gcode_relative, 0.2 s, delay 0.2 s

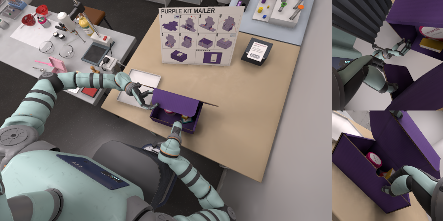R 354 -119 873, 24 3 -97, 96 13 24, 0, tips 12 35 104, 14 45 104, 5 45 105. L 408 4 1011, 38 -91 18, 89 41 20, 37, tips 12 -13 105, 18 -62 105, 3 -63 105. Base. Camera 223 -221 1623, 24 25 -94, 43 -89 -13

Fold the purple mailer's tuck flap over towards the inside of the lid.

T2 G91 G1 X-1.7 Y-0.1 Z-6.9 A0.7 B-7.3 C0.3 S33.4
T2 M100 (thumb) -0.8 -1.5 0.0
